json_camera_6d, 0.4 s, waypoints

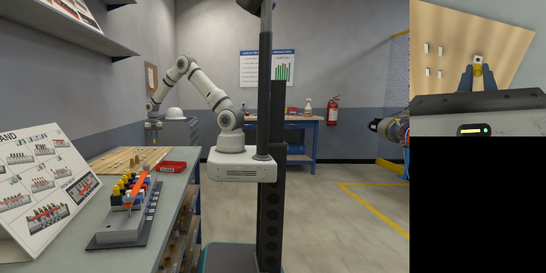R -336 27 1441, 1 98 18, 97 -6 24, 17. Base. Camera 347, -2 -98 -18
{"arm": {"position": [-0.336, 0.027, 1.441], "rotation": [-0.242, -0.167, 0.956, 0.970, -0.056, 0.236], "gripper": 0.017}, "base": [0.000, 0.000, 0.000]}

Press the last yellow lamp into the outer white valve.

{"arm": {"position": [-0.336, 0.021, 1.435], "rotation": [-0.242, -0.166, 0.956, 0.970, -0.057, 0.236], "gripper": 0.007}, "base": [0.000, 0.000, 0.000]}
